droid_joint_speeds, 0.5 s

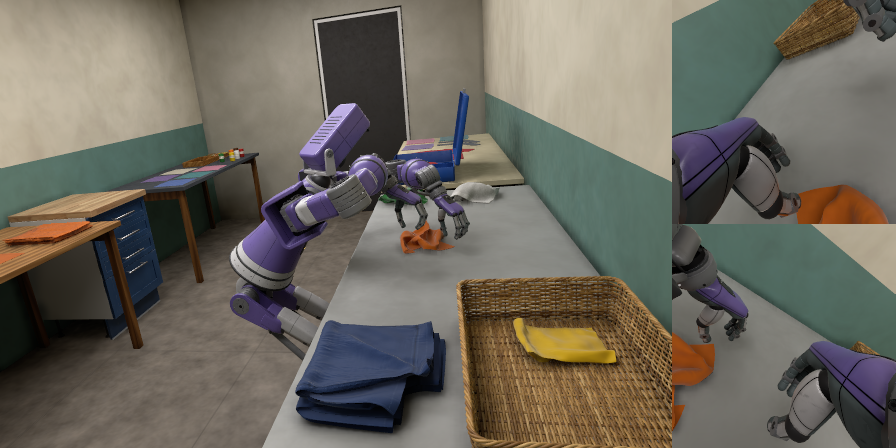R joints 151 47 -88 136 -101 95 -85, 443 -112 144, 0 1 -100, 99 -14 0, 35, tips 15 22 124, 21 72 125, 4 72 125, -13 73 121. L joints 127 38 -86 106 73 -61 32, 569 30 55, 1 -1 -100, -77 64 -1, 36, tips 15 -21 124, 21 -72 125, 4 -73 125, -13 -73 122. Torso joints 254. Base. Camera 561 -1602 608, -23 93 -28, 97 20 -12

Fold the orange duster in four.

[0.00, 0.00, 0.00, 0.00, 0.00, 0.00, 0.00, 0.64, 0.000, 0.000, 0.000, 0.000, 0.000, 0.000, 0.000, 0.000, 0.000, 0.000, 0.000, 0.000, -0.06, -0.01, -0.09, -0.01, -0.10, 0.10, 0.04, 0.62, 0.000, 0.000, 0.000, 0.000, 0.000, 0.000, 0.000, 0.000, 0.000, 0.000, 0.000, 0.000, 0.000, 0.000, 0.000, 0.000]
